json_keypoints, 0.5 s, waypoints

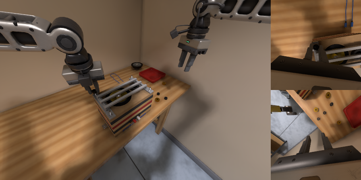R 520 -228 1115, 0 0 -100, 97 23 0, 37. L 412 173 1061, 22 8 -97, 32 -95 -1, 19. Base. Head 0 40. Camera 126 1 1303, 76 0 -64, 0 -100 0
{"right": {"points": [519.8, -228.2, 1234.6, 492.4, -234.2, 1114.5, 547.5, -221.4, 1114.6]}, "left": {"points": [385.9, 163.3, 1177.6, 418.7, 154.5, 1060.9, 406.3, 191.3, 1061.1]}, "base": [0.0, 0.0, 0.000], "head": [-0.002, 0.700]}

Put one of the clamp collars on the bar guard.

{"right": {"points": [519.1, -229.0, 1234.6, 491.7, -234.9, 1114.5, 546.8, -222.1, 1114.7]}, "left": {"points": [389.0, 164.6, 1178.4, 418.1, 164.0, 1061.5, 411.7, 183.0, 1061.6]}, "base": [-0.1, -0.1, 0.000]}
